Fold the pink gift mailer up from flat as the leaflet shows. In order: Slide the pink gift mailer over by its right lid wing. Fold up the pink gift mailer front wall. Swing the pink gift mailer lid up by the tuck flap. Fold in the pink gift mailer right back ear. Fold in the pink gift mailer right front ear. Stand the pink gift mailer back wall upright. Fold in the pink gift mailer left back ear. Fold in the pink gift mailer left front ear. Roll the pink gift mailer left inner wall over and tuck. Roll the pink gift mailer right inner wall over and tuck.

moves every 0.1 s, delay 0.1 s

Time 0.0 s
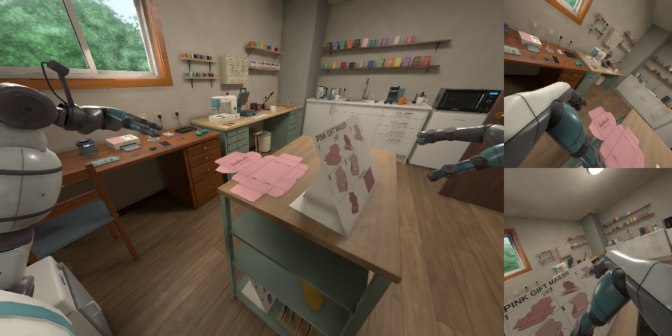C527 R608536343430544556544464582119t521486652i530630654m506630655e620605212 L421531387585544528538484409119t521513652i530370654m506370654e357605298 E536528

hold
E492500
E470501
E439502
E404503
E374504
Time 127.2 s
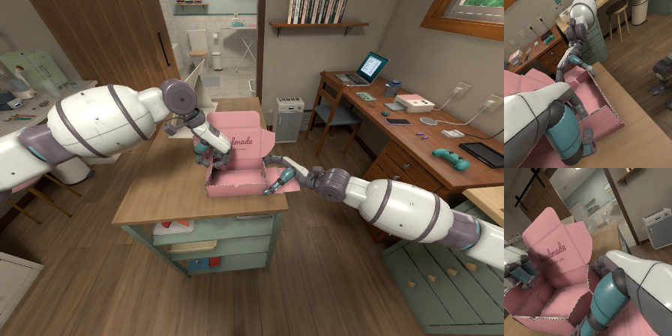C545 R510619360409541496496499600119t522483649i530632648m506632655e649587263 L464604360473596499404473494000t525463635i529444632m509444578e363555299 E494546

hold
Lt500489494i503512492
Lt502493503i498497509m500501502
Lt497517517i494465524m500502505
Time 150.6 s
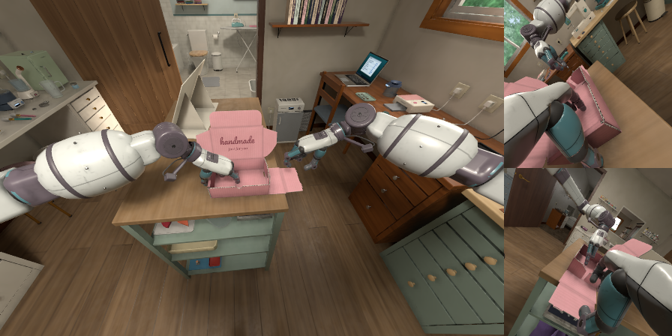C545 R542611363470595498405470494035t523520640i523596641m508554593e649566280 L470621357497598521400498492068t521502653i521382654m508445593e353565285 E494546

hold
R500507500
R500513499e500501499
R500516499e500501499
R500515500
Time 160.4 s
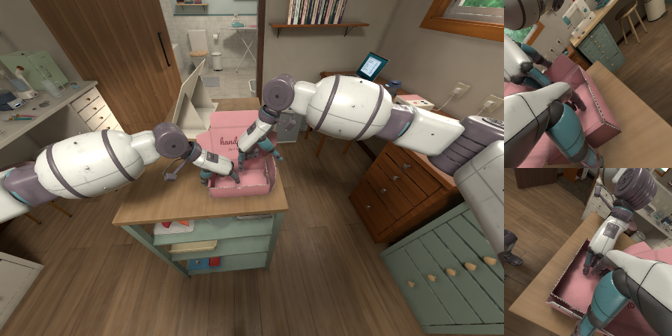C545 R505603360526597502404526495090t522481650i522629653m508554593e618553318 L470621357497598521400499492067t521502653i522382655m508445593e353565285 E494546

R508489501499500505500t500505502i500495502
R514478501499500509500i500493502
R518471501499500511500i500491501
R520472501499500511500i500489500 Li503501501
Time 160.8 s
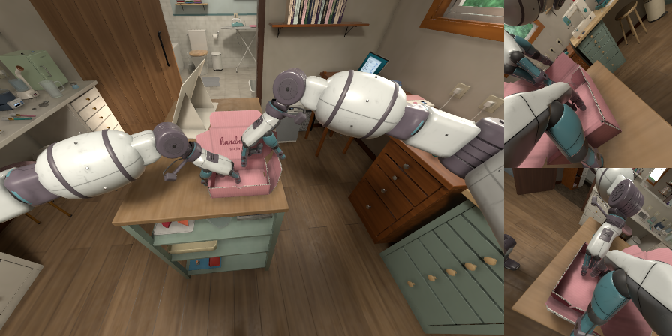C545 R509597360518598502402518495082t522486652i522623655m508554593e622553314 L470621357497598521400498492068t521502653i521382653m508445593e353565285 E494546

R524478502498500511500i500489500
R528484503498500511500i500490500 Li503500502
R535493504498500511500i500490500e532502470
R540501505499500511500i500489500e532504467
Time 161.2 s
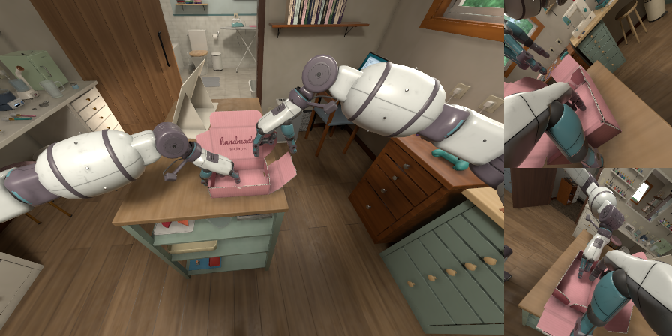C545 R518588360503600501400503495075t522486652i522609655m508554593e632553305 L470621357497598521400498492068t521502653i521382654m508445593e353565285 E494546

R544505505499500511500i500489500e532505464
R545507505498500512500i500489500e529505464 Li504501500
R545507505498500512500i500489500
R544509505498500511500t500509503i500497500
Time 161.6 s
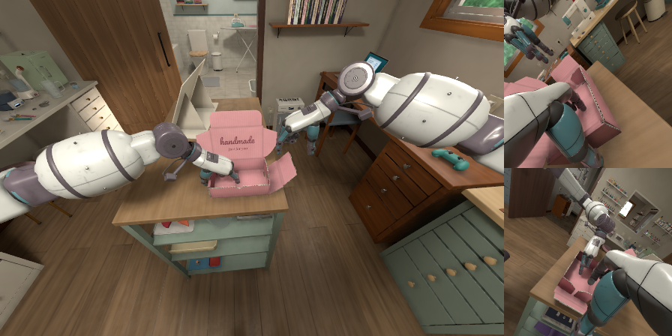C545 R534589361486599500401486495068t522486652i522596655m508554593e645555291 L470621357497598521400499492067t521502653i521382655m508445593e353565285 E494546

R539513505499500511500t500523504i501487498m500500497
R533518505499500511500t500506501i500498500m500501500
R524524503498500510500t500503499i500498500m500500501
R516528502498500508500t500499498e506508487
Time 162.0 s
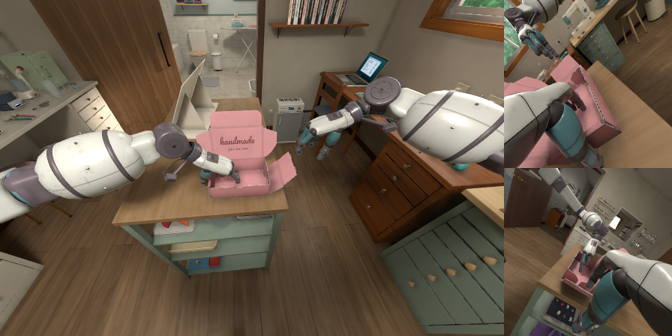C545 R549594362470596499405470495050t522500655i522587654m508554591e652557278 L470621357497598521400498492067t521502653i521382654m508445593e353565285 E494546

R506530502499500506500t500506499e502508493
R499529502500500504500t500510500 Li503500501
R492529501t500511500
R490526500t500511500
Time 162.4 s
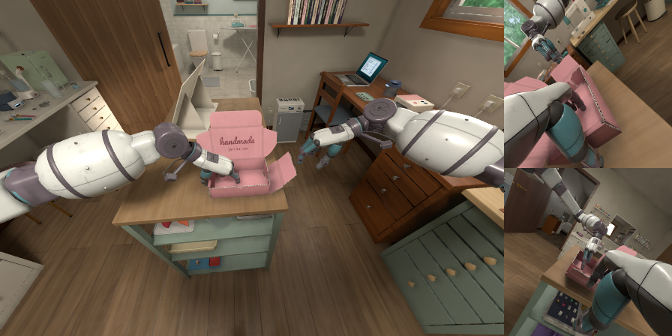C545 R550605362463593499407463495046t522505653i522589655m508554593e654561274 L470621357497598521400498492067t521502653i521382655m508445593e353565285 E494546

R493516500t500511500
R498507501500500500500t500511500
Rt500512500
Rt500505499i501495499
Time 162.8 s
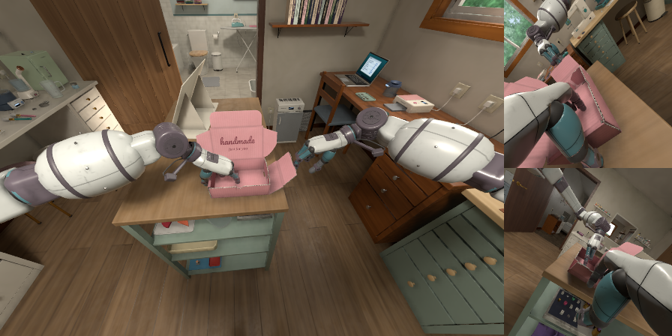C545 R548611362463593498407463495033t522519653i522589655m508554593e652564275 L470621357497598521400498492068t521502653i521382655m508445593e353565285 E494546

Rt501516497i503481496m500500497
Rt499500500i499500500m500501500
Rt500502500i499506501
R496501501t499497501i498511502m500500502
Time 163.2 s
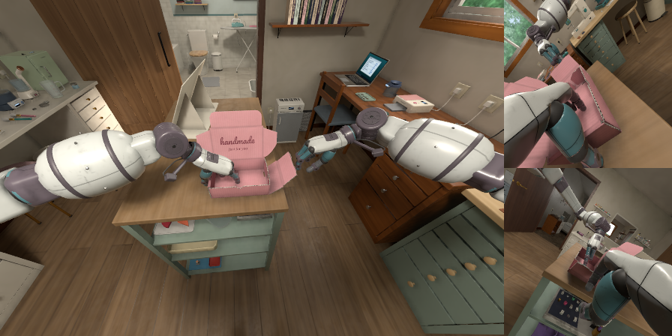C545 R548611362463593499407463495019t522528652i523581653m509554592e652564275 L470621357497598521400498492067t521502653i521382655m508445593e353565285 E494546

R488502501
R480503501
R477504501499499500500e492504512
R477503501500499502500 Li504500500
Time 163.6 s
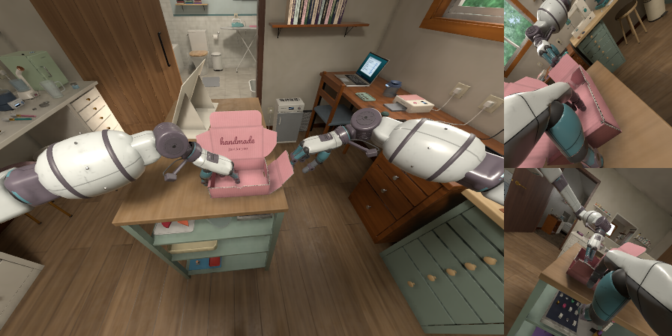C545 R543611362463593498407463495024t521527653i522588654m509554593e651566277 L470621357497598521400498492067t521502653i521382655m508445593e353565285 E494546

R478501500500500505500
R480499499499500507500
R480498499499500508500
R479497500499500508500
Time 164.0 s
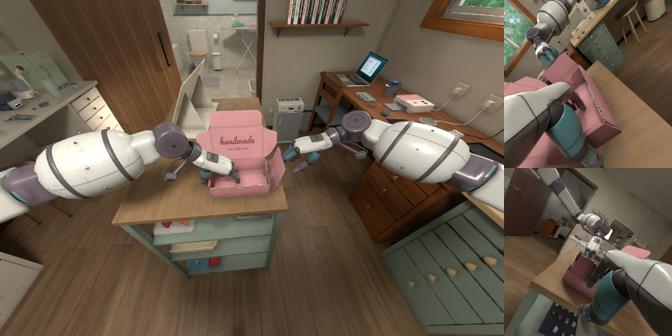C545 R533610361456590497410456495024t521527653i522588654m509554593e648568280 L470621357497598521400498492068t521502653i521382654m508445593e353565285 E494546

R479496500499500508500
R479495500500500507500e494508504
R479495499500500506500e494505505 Li503500501
R479494499i499502500
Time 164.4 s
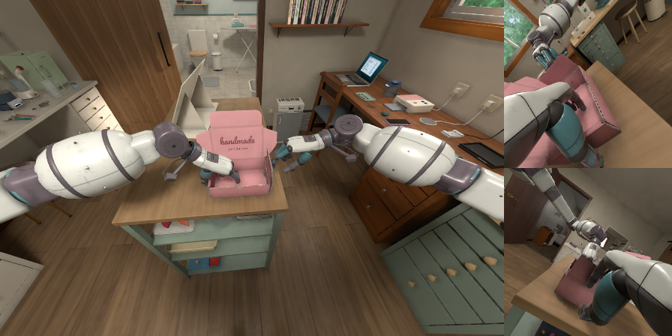C545 R524608361448585497415448495024t521527653i522588654m509554593e646573282 L470621357497598521400498492068t521502653i522382654m508445593e353565285 E494546

R478496499500500499500
R477498499500500494500i499505501
R477503499501500490500i498509502
R479507500501500486500i498510502
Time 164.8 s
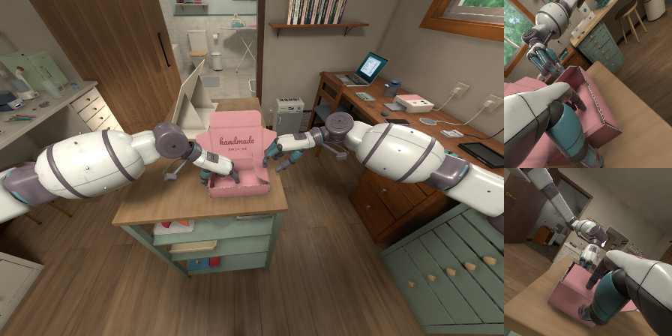C545 R516606360450587497413450495022t521527653i523584654m509554593e642573286 L470621358497598521400498492067t521502653i521383655m508445593e353565285 E494546

R483511500501500484500
R488512501501501486500i499504501e491486518
R494514501501501492500e494493510
R497512501e497499504
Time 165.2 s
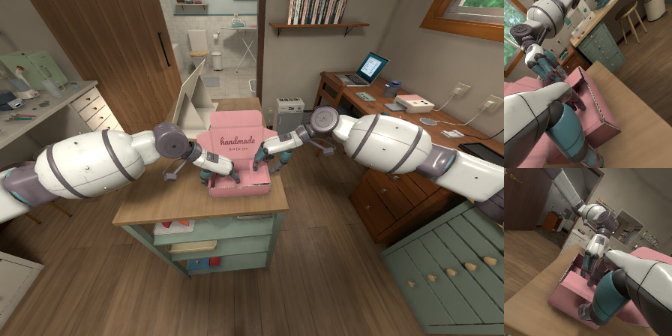C545 R511610360468595498405468495026t521527653i521593656m509554593e639568294 L470621357497598521400499492068t521502653i521382655m508445593e353565285 E494546

R499508501i500498499
hold
Ri500497499
Ri500497499
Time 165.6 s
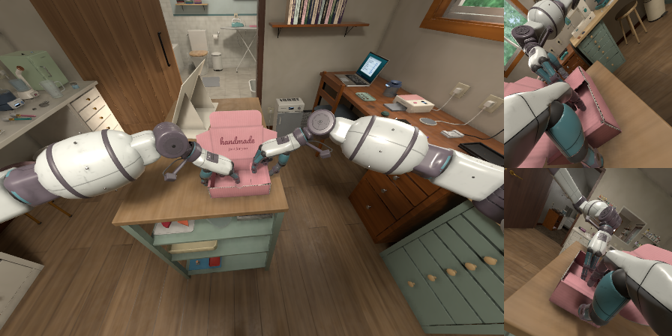C545 R510613360469595498405468495026t521527653i522592655m509554593e638568295 L470621357497598521400498492068t521502653i521382655m508445593e353565285 E494546

Ri500497500
R502502502500500501500t500502500i500499500
R504503502499500506500t501504500i501495500m500500499
R505504502499500510500t501505500i501494499m500500498
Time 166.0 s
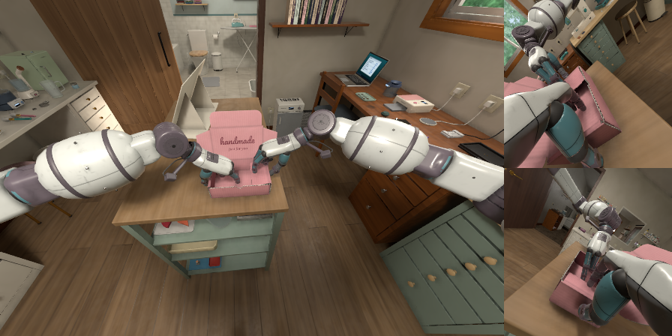C545 R511613360467595499406467495025t521527653i522591655m509554593e638568295 L470621357497598521400498492068t521502653i521382655m508445593e353565285 E494546

R506505502499500512500t500505499i501493499m500500497
R505505502499500511500t500505499m500500497
R504507502499500509500i500495499
R502509501499500507500 Li504500500
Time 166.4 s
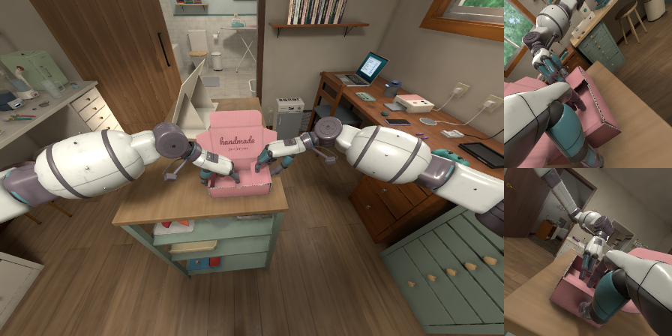C545 R512613360453588498412453495020t522531652i522588654m509554590e640574289 L470621357497598521400498492067t521502653i521382655m508445593e353565285 E494546

R501510501499500504500m500500499
R501512502499500503500
R501512502i501494499 Li504501501
R500513501
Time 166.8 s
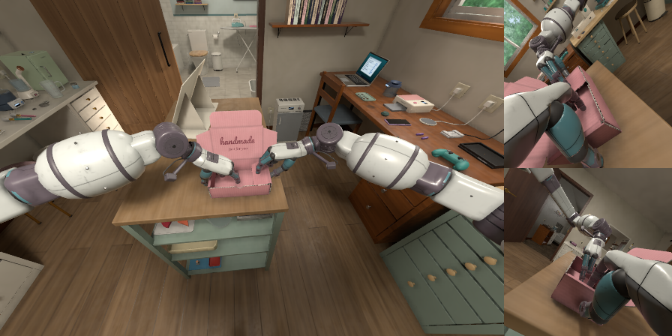C545 R512616360448585497415448495018t522532652i522588654m509554589e640578287 L470621357497598521400498492068t521502653i521382654m508445593e353565285 E494546

R499511501
R499510501500500497500t500503500
R499511501500500494500t500504500i500495500e498493507
R498512501500500491500t500505499i500494499m500499500e498489509
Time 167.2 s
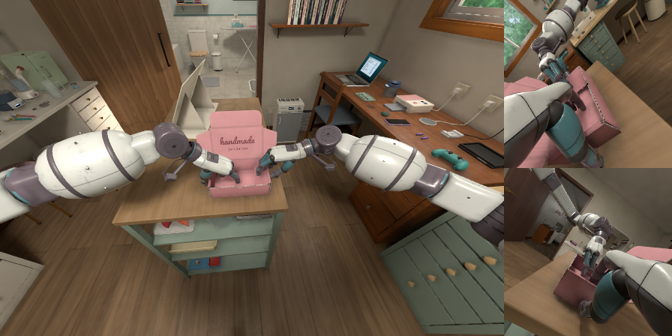C545 R512618361450586498414450495016t522534652i523586654m509555587e639579287 L470621358497598521400498492068t521502653i521382654m508445593e353565285 E494546

R496512501500500489500t500505499i501492499m500499500e496487512
R495512501500500488500t500506499i501491499
R495512501499500487500t500507499i501492499m500500501
R495512501499500487500t500508499i501492499
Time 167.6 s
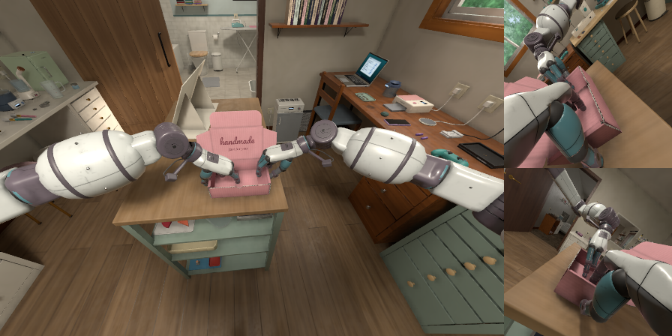C545 R512619361463593500407463495011t522536652i523580654m509554583e639573291 L470621358496598521400498492067t521502653i521382655m508445593e353565285 E494546

R495512500499500488500t500510498i501491498m500500502
R495512500500500490500t500511498i501491498m500500501
Rt500507499i501495499m500501500
R497511501t500504499i500498500m500501500
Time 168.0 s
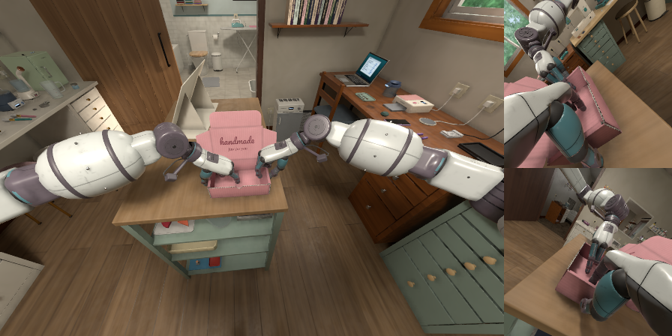C545 R511619361477597500403477495006t522538652i524576653m509555580e637568296 L470621358497598521400498492067t521502653i521383655m508445593e353565285 E494546

Rt500502500i500501501m500501500
Rt500501500i500502501m500500501
R498509501499499499500t501508498i501495498m500499504
R498507500499499496500t501519495i502484495m500499505
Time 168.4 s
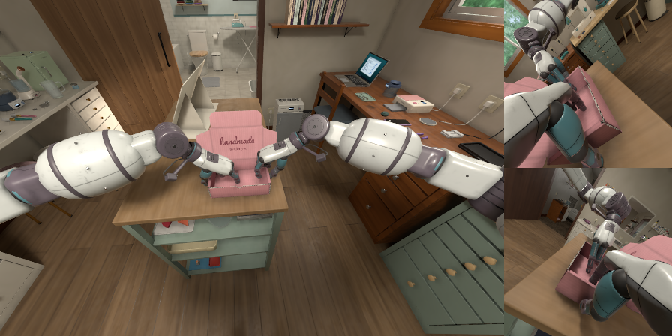C545 R511620361478597500403478495011t522536653i524578654m509556578e636568297 L470621358497598521400498492068t521502653i521382655m508445593e353565285 E494546

R498505500499500493500
R498503500499500492500t502520494i503484495
R498503501499500493500t502521494i503482494
R500502501499500495500t502522493i503481494
